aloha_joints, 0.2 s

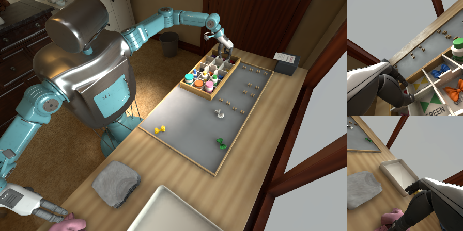R joints 12 65 47 122 82 -102 6, 417 -458 212, 0 0 -100, 99 17 0, 96, tips 15 -12 123, 21 106 124, 4 106 125. L joints 124 97 -107 86 89 -54 -2, 487 625 105, 0 0 -100, -99 -16 0, 14, tips 15 -27 125, 15 -67 125, 6 -44 70. Torso joints 154. Base. Camera 803 -276 763, -39 44 -81, 81 59 -7
[2.171, 1.690, -1.873, 1.498, 1.549, -0.940, -0.032, 0.14, 0.015, -0.027, 0.125, 0.015, -0.067, 0.125, 0.006, -0.044, 0.070, 0.214, 1.129, 0.828, 2.127, 1.423, -1.774, 0.100, 1.00, 0.015, -0.012, 0.123, 0.021, 0.106, 0.124, 0.004, 0.106, 0.125, 0.154, 0.000, 0.000, 0.000]

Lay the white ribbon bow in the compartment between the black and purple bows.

[2.137, 1.635, -1.844, 1.706, 1.291, -0.991, 0.452, 0.14, 0.015, -0.026, 0.125, 0.015, -0.067, 0.125, 0.006, -0.044, 0.071, 0.213, 1.128, 0.828, 2.127, 1.423, -1.773, 0.100, 1.00, 0.015, -0.012, 0.123, 0.021, 0.106, 0.124, 0.004, 0.106, 0.125, 0.154, 0.000, 0.000, 0.000]
